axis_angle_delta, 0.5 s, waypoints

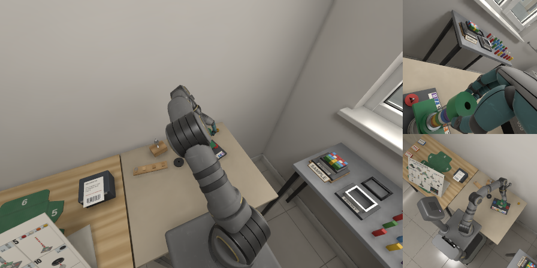R 486 -112 185, 0 -4 -100, -70 -72 3, 33, tips 12 16 105, 17 62 106, 3 62 106. Base. Camera 12 127 749, 62 -27 -74, -40 -92 0

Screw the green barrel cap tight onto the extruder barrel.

position: 0.0 0.1 0.0; rotation: 0.02 0.06 1.00 5.9; gripper: 4.0; thumb: 0.0 -0.3 0.0; index: 0.0 0.4 0.0; middle: 0.0 0.3 0.0
base: 0.0 0.0 0.0
